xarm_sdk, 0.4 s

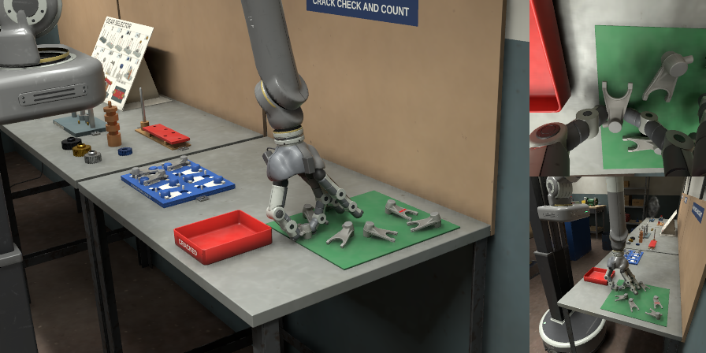R 503 -172 26, 4 -16 -99, 100 1 4, 19, tips 0 -25 175, 30 112 167, 0 18 176, -30 113 167. Base. Camera -252 -1370 652, 46 82 -34, 86 -50 -5
arm.set_servo_cartesian([502.6, -172.1, 25.9, 177.5, 9.0, 90.4])
arm.set_gripper_position(107)
arm.move_thumb(0.0, -24.9, 175.1)
arm.move_index(30.3, 111.9, 167.5)
arm.move_middle(0.0, 17.6, 176.0)
arm.move_ring(-30.3, 112.5, 167.2)
base.move(0.0, 0.0, 0.0)

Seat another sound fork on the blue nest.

arm.set_servo_cartesian([501.2, -168.0, 54.1, 177.1, 14.1, 87.5])
arm.set_gripper_position(19)
arm.move_thumb(0.0, -16.0, 173.3)
arm.move_index(30.3, 107.3, 170.7)
arm.move_middle(0.0, 10.7, 173.6)
arm.move_ring(-30.3, 108.6, 170.1)
